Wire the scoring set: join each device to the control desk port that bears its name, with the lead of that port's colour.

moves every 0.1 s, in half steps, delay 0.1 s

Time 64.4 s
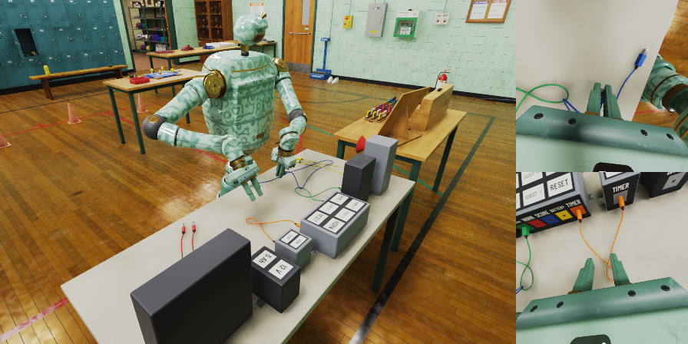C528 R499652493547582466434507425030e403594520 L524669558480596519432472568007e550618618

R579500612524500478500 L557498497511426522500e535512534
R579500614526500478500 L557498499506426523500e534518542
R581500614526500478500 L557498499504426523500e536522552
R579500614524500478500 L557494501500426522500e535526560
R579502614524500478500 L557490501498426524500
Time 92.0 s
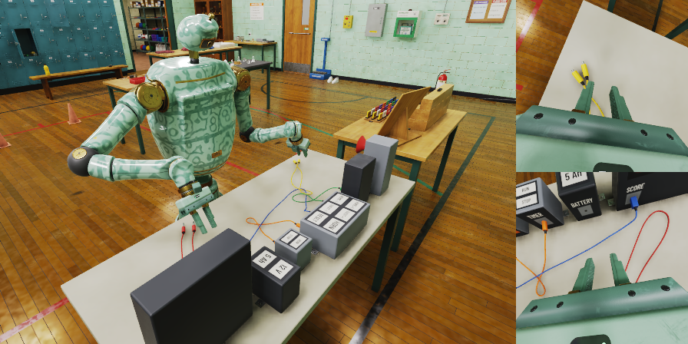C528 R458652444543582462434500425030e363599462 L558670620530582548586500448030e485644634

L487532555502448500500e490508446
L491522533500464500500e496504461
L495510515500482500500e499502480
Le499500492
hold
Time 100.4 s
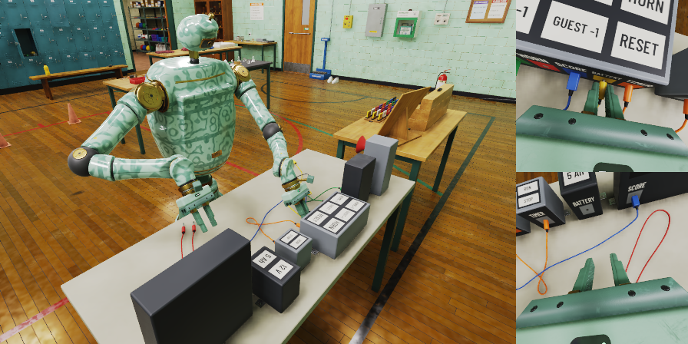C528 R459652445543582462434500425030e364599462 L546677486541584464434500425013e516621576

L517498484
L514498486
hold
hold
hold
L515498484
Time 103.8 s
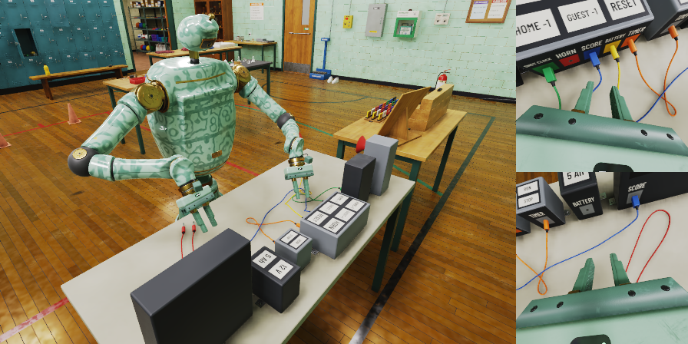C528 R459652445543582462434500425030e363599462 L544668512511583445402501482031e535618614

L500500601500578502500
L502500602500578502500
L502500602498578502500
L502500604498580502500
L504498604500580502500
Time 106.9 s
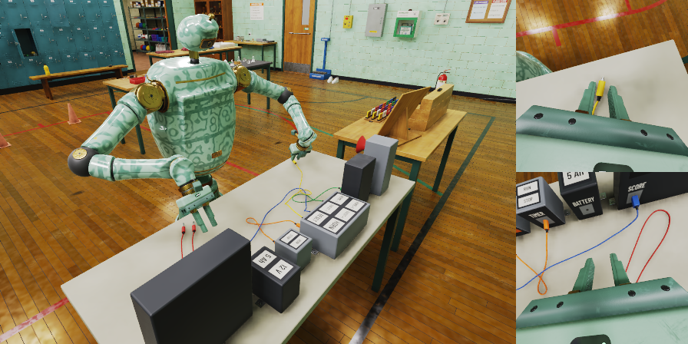C528 R459652445543582462434500425030e364599462 L549681630482582554595500532024e535598657

L500522502
L500510500
hold
hold
L500500500500500500477
hold
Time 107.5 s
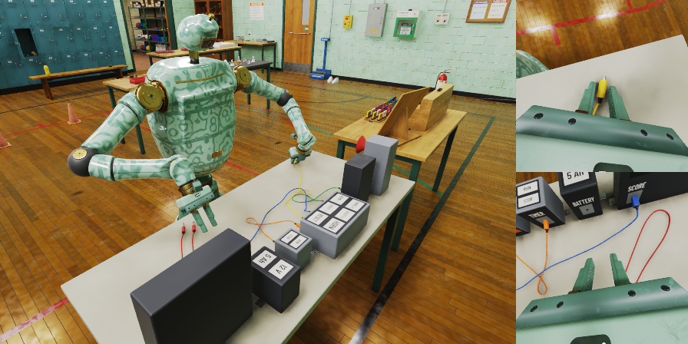C528 R459652445543582462434500425030e364599462 L549685631482582555595500532024e535601656

hold
hold
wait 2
L500492500
L500482500
L499464494500494500500
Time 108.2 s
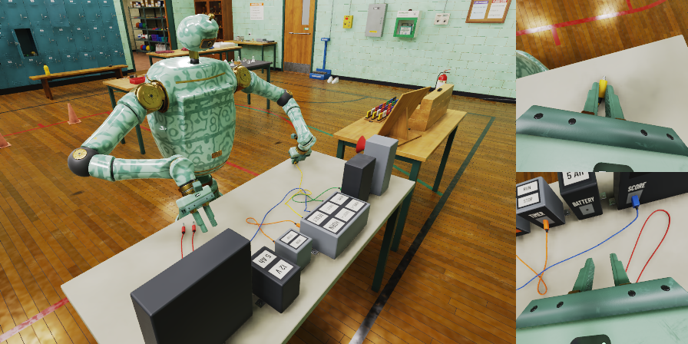C528 R459652445543582462434500425030e364599462 L549685631482582555595500532013e535601656

L494452485500486500500
L490442460500468500500
L486440437500448502500
L483450416500434502500
L480462408502428502500
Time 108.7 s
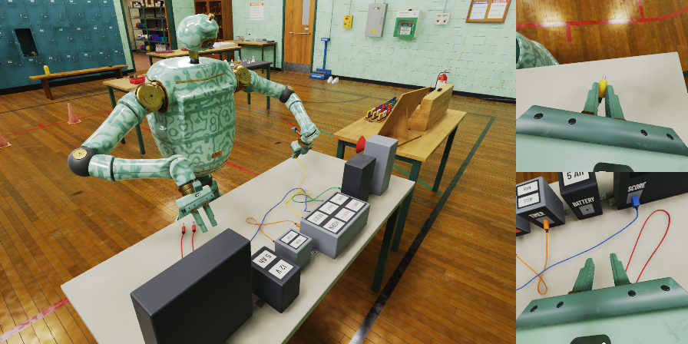C528 R459652445543582462434500425030e364599462 L547673623471582549585500552013e538596655

L479478401502426502500
L480490400500422502500
L479498401500422502500
L481498402498424500500
L482498400498424500500
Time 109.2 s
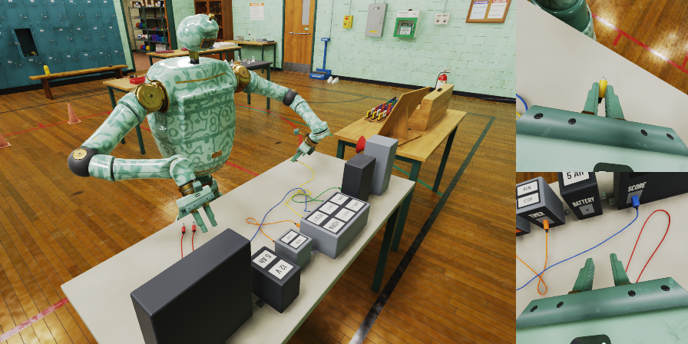C528 R459652445543582462434500425030e364599462 L542668597445581520534499594013e541598646

L482498400498424500500
L484500400500422502500
L484500398500422502500
L486500400498422500500
L486498400498422498500
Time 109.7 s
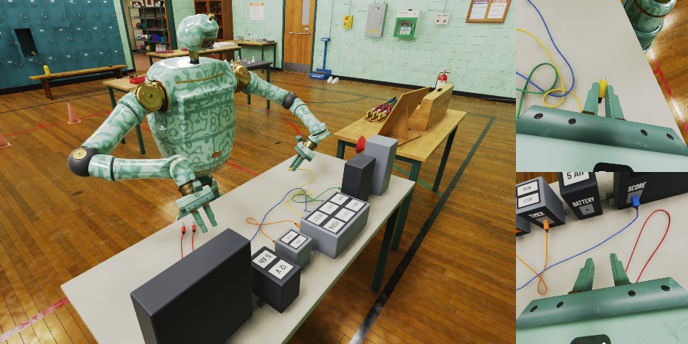C528 R459652445543582462434500425030e364599462 L538668571445581481466499594013e541602644

L485498402498424500500
L488500401498422500500
L489500403500422498500
L489498403500424498500
L490498401498422498500
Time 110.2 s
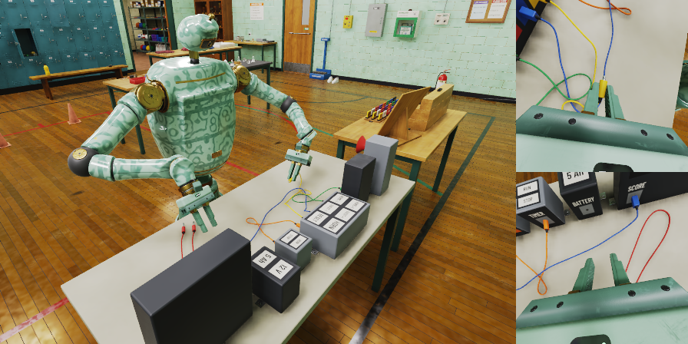C528 R459652445543582462434500425030e364599462 L536668545470582451414499551013e539607641

L490498401496422497500
L489496403496422497500
L491496403498422498500
L493496406498422498500
L493498408498422498500
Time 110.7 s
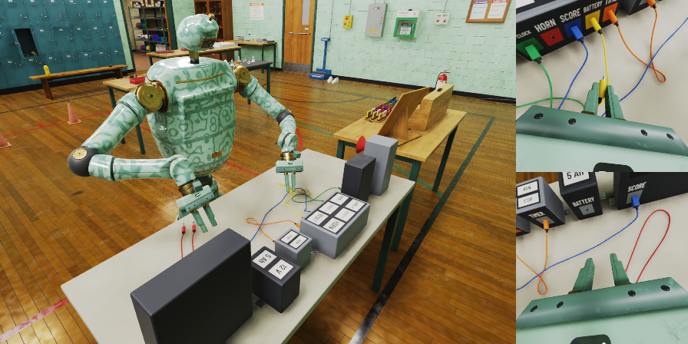C528 R459652445543582462434500425030e364599462 L533668520508582443401499485013e533621622

L492498410498424498500
L491500418498430498500
L491500440498446498500
L494500463498464498500
L497498483498482498500
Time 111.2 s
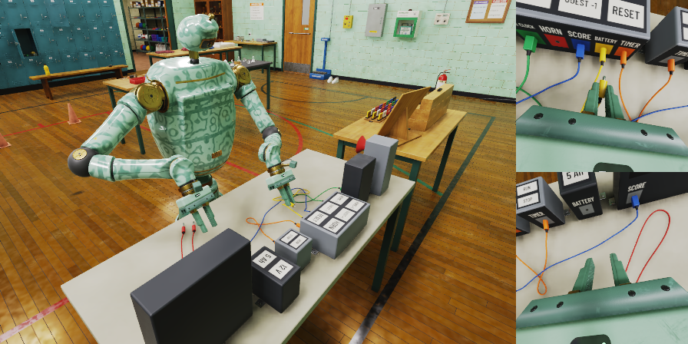C528 R459652445543582462434500425030e364599462 L530669498540582458428499430013e514631592

L499498496500494498500
hold
hold
hold
B500496500
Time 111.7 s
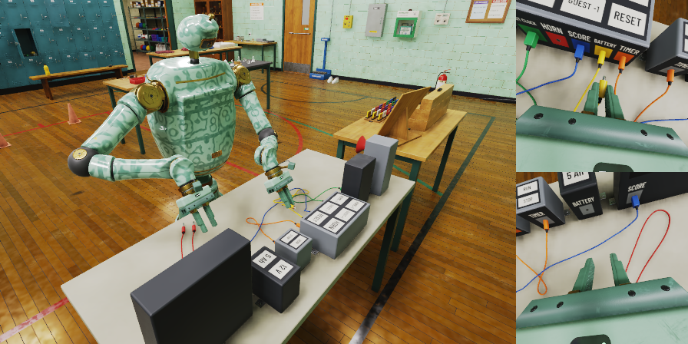C528 R459652445543582462434500425030e364599462 L530669496544581461434500425013e510631588

B500490500
B500482500
B500474500
B500467500
B500462500
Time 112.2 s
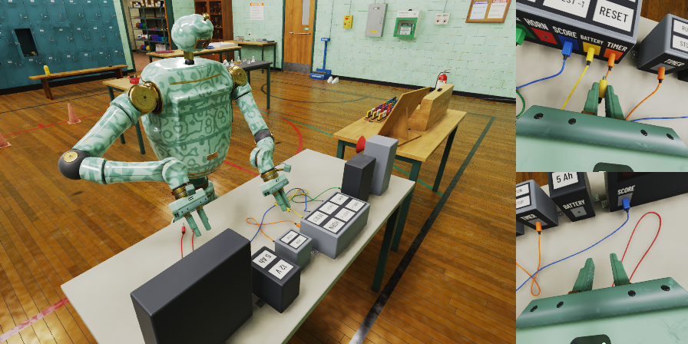C528 R453652438543582462434500425030e359599457 L525669490544581461434500425013e506631583

B500457500
B500452501
B500448501
B500446500
B500445500
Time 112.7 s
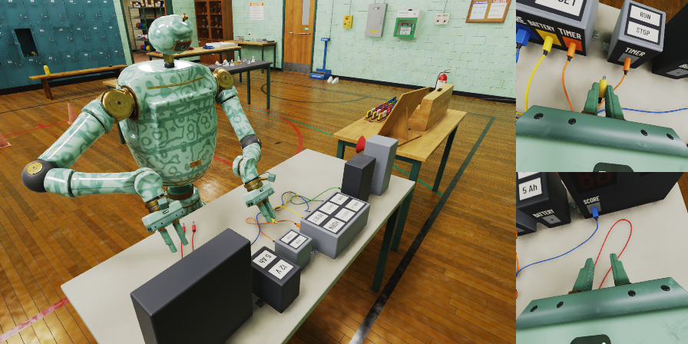C528 R437652420543582462434500425030e344599440 L509669472544581461434500425013e491631566

B500445500
B500446500
B500448500
B500451500
B500456500
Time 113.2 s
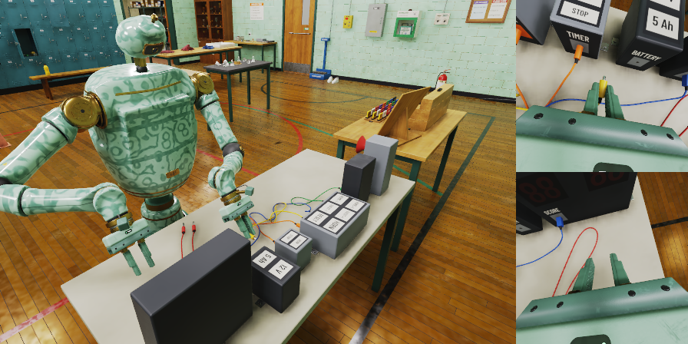C528 R419652399543582462434500425030e325599419 L490669451544581461434500425013e472631545

B500461500
B500468501
B500474500
B500481500
B500488500
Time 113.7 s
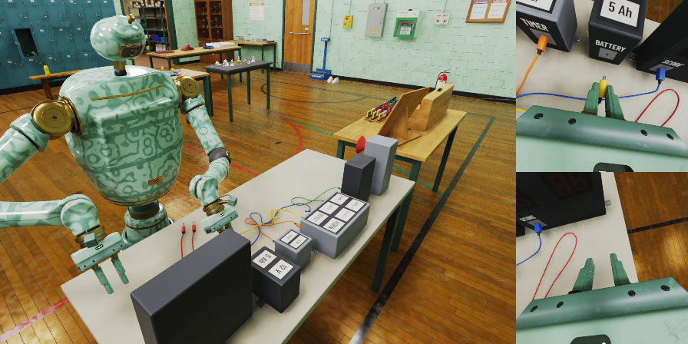C528 R407652386543582462434500425030e313599404 L478669437544581462434500425013e459631530

hold
hold
hold
hold
hold
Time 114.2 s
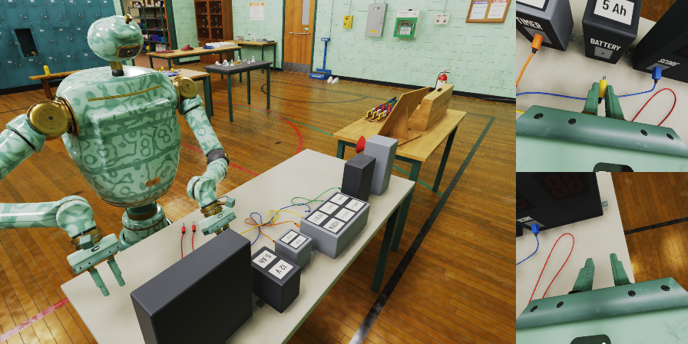C528 R406652385543582462434500425030e311599402 L477669436544581461434500425013e457631528

L505502497
L513508494
L520522489
L525534484
L526538480
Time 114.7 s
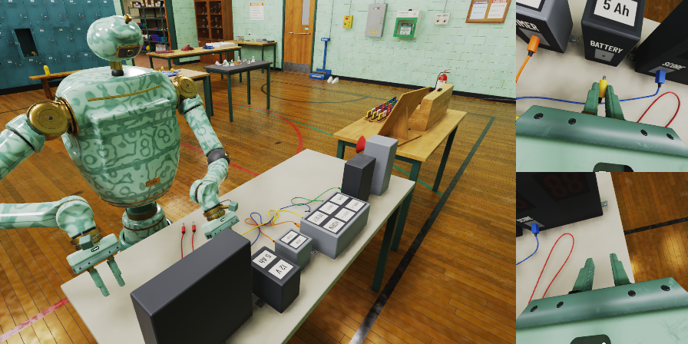C528 R406652385543582462434500425030e311599402 L480672434544581462434500425013e458630527

L523538481
L516528486
L509518491
hold
hold
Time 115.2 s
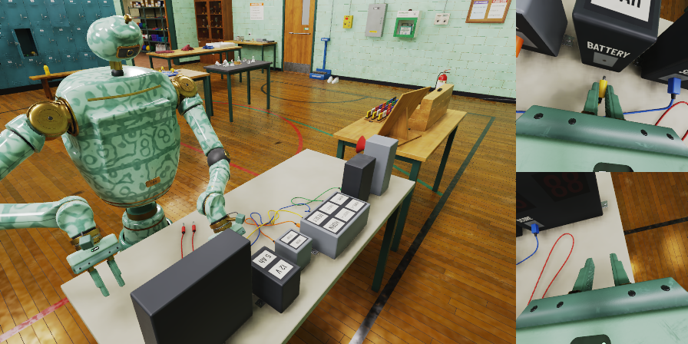C528 R406652385543582462434500425030e311599402 L485680431544581462434500425013e459628523

hold
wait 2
L506494499
L512490498
L517488493
L520490489
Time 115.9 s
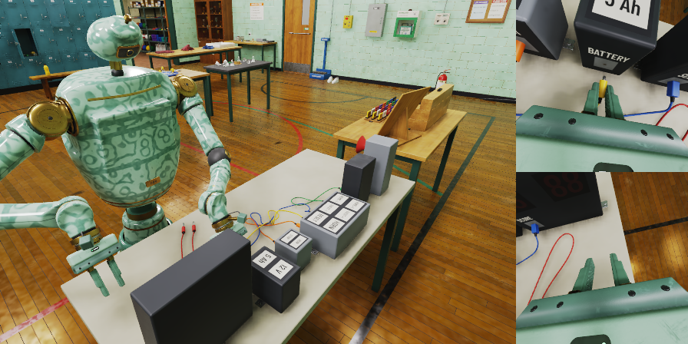C528 R406652385543582462434500425030e311599402 L487678430544581461434500425013e459627523

L521492485
L521496485
L516500486
L512498490
L508498491
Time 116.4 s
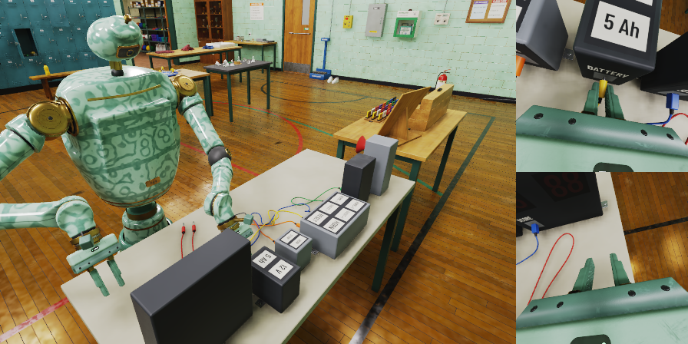C528 R406652385543582462434500425030e311599402 L491678427544581462434500425013e461624519

L505498493
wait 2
L508498491
L510498487
L513500484
L515500482
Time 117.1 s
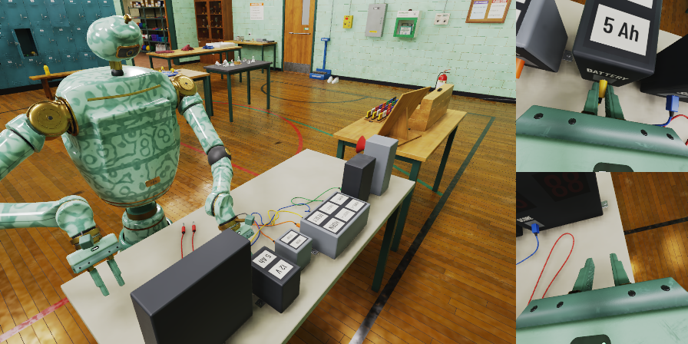C528 R406652385543582462434500425030e311599402 L492678427544582462434500425013e461623518

L517500482496502497500
L519500481
hold
hold
hold
L512500486
